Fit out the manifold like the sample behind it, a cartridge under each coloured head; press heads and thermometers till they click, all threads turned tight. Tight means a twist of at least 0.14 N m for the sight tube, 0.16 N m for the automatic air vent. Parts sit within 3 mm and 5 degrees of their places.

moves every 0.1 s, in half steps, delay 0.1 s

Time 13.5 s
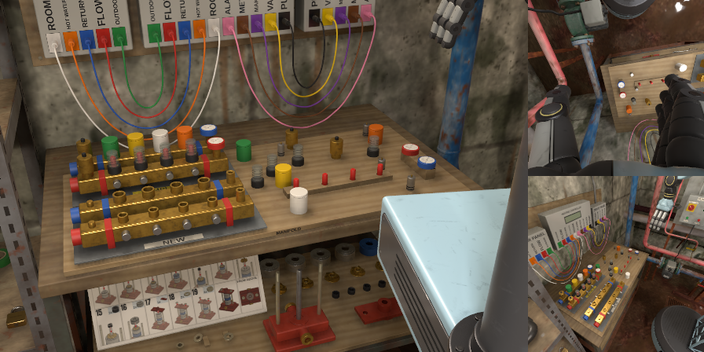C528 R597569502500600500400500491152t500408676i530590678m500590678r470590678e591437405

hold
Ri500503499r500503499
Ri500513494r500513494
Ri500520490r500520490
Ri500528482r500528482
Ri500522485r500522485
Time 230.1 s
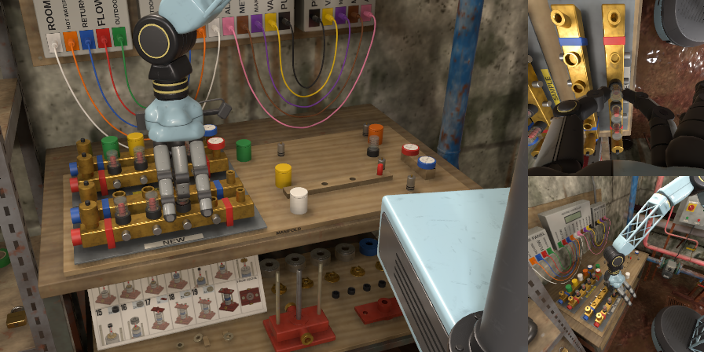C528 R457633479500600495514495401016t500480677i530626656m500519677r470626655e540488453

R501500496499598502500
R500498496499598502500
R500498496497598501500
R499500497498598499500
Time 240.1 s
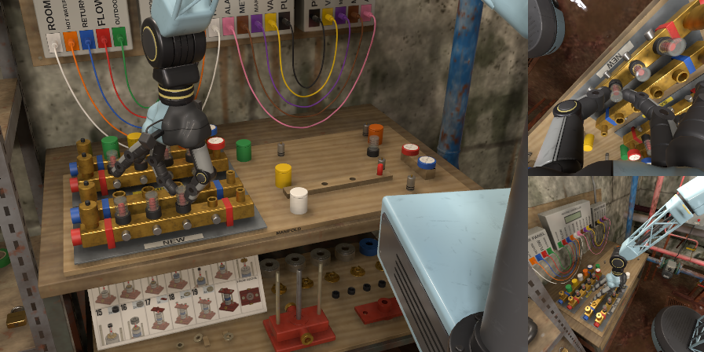C528 R457633478496600503417495556016t500480677i530626656m500520677r470626655e506478414

R497498501502594501500e454518447
R497498501502592501500
R497500501500592500500
R497500501500592500500
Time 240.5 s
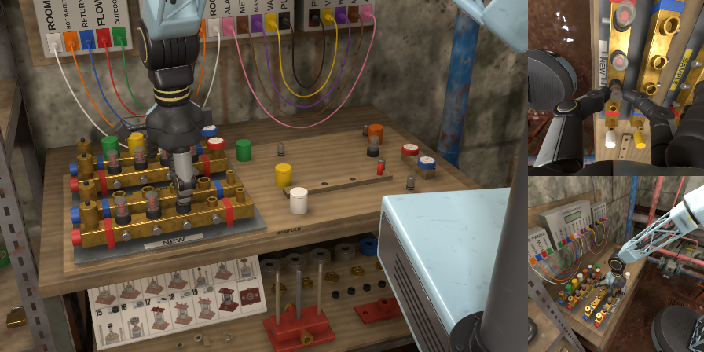C528 R457633478498600505467495594016t500480676i530626656m500520677r470626655e496482403

R497500501502592501500e458532453
R499498502502592501500
R499498502500592500500
R499500502500592500500
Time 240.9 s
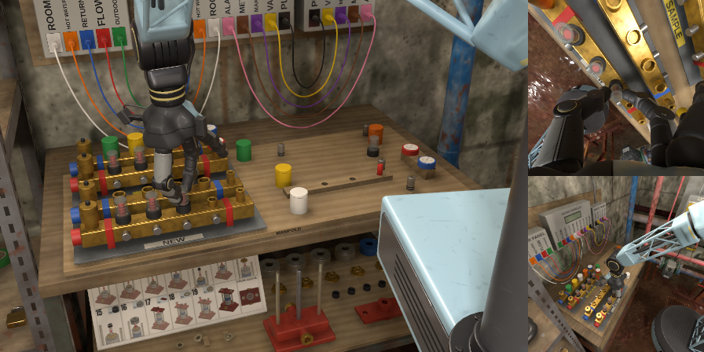C528 R457633479502600505544495590016t500480676i530626656m500520677r470626655e488488395

R499500502500592500500e468538468
R501500503500590500500
R502498501500590500500
R502498501500588500500
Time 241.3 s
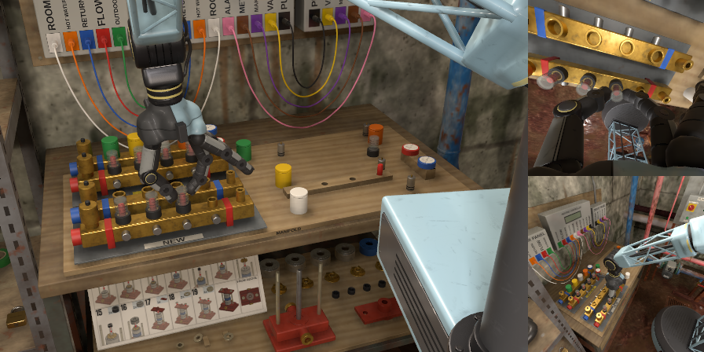C528 R457633479504600502588495548016t500480676i530626656m500520677r470626655e482496389

R502500501500574500500e481530484
R502500501500558500500
R502498501500534500500
hold
